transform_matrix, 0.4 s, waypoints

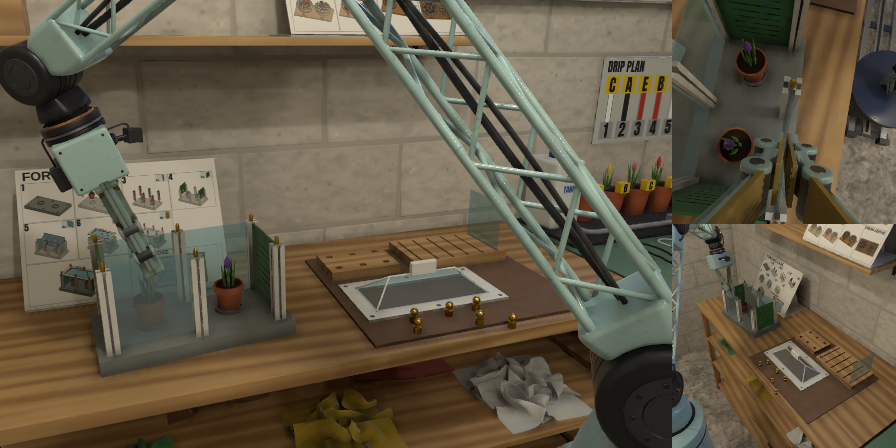R 786 36 181, -20 -29 -94, -83 56 0, 2. Camera 74 658 550, 47 -83 -32, -87 -49 1
matrix: -0.527 -0.826 -0.201 0.786 -0.774 0.564 -0.288 0.036 0.351 0.004 -0.936 0.181; gripper: 0.002

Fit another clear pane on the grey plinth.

matrix: -0.529 -0.826 -0.194 0.786 -0.776 0.563 -0.285 0.036 0.345 0.000 -0.939 0.169; gripper: 0.000
